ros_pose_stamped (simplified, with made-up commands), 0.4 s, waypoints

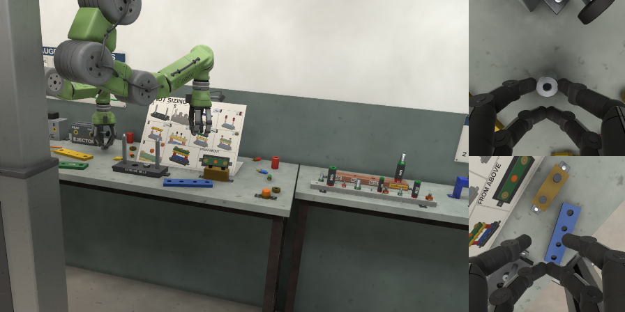R 436 -329 187, 0 0 -100, -80 -59 0, 33, tips 18 -24 146, 18 24 146, -18 4 146, -18 -7 146. L 595 144 35, 0 -1 -100, 66 -75 1, 20, tips 18 18 146, 18 -18 146, -18 -6 145, -18 6 145. Base. Camera -789 -708 499, 94 19 -30, 22 -97 7
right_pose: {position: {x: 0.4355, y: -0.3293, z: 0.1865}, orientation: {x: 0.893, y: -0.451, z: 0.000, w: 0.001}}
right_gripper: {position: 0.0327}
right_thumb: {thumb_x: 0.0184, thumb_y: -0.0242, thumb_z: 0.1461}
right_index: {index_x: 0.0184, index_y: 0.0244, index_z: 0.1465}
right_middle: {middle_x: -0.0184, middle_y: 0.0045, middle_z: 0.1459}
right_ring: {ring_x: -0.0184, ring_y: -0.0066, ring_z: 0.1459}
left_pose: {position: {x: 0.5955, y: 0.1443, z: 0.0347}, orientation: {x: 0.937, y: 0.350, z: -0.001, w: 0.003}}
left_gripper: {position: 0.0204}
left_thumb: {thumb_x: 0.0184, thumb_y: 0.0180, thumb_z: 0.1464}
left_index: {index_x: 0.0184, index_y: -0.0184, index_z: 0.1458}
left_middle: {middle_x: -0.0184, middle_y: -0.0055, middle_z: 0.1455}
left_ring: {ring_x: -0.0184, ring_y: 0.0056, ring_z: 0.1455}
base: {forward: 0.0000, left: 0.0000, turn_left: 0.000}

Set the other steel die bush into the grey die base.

right_pose: {position: {x: 0.4349, y: -0.3296, z: 0.1867}, orientation: {x: 0.893, y: -0.451, z: 0.000, w: 0.001}}
right_gripper: {position: 0.0329}
right_thumb: {thumb_x: 0.0184, thumb_y: -0.0246, thumb_z: 0.1461}
right_index: {index_x: 0.0184, index_y: 0.0247, index_z: 0.1466}
right_middle: {middle_x: -0.0184, middle_y: -0.0091, middle_z: 0.1391}
right_ring: {ring_x: -0.0184, ring_y: 0.0067, ring_z: 0.1393}
left_pose: {position: {x: 0.5331, y: 0.0497, z: 0.1191}, orientation: {x: 0.937, y: 0.350, z: -0.001, w: 0.000}}
left_gripper: {position: 0.0054}
left_thumb: {thumb_x: 0.0184, thumb_y: 0.0089, thumb_z: 0.1424}
left_index: {index_x: 0.0184, index_y: -0.0049, index_z: 0.1405}
left_middle: {middle_x: -0.0184, middle_y: 0.0065, middle_z: 0.1391}
left_ring: {ring_x: -0.0184, ring_y: -0.0064, ring_z: 0.1391}
base: {forward: 0.0000, left: 0.0001, turn_left: 0.000}
